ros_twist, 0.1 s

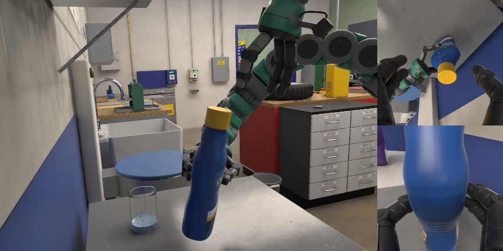R 706 -81 167, 22 96 -19, 96 -18 22, 56, tips 0 -38 145, 12 36 146, -12 33 146. L 604 -31 352, 29 -13 -95, 71 69 12, 99, tips 0 59 146, 12 -57 146, -12 -57 146. Camera 737 493 384, 0 -98 -18, -100 0 -5

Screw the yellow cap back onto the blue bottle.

right_twist: {linear: {x: 0.013, y: 0.003, z: -0.038}, angular: {x: 0.24, y: 0.56, z: 0.05}}
right_gripper: {position: 0.041}
right_thumb: {thumb_x: 0.000, thumb_y: 0.000, thumb_z: 0.000}
right_index: {index_x: 0.000, index_y: 0.000, index_z: 0.000}
right_middle: {middle_x: 0.000, middle_y: 0.000, middle_z: 0.000}
left_twist: {linear: {x: -0.127, y: 0.050, z: 0.021}, angular: {x: 0.00, y: 0.00, z: 0.00}}
left_gripper: {position: 0.100}
left_thumb: {thumb_x: 0.000, thumb_y: 0.000, thumb_z: 0.000}
left_index: {index_x: 0.000, index_y: 0.000, index_z: 0.000}
left_middle: {middle_x: 0.000, middle_y: 0.000, middle_z: 0.000}
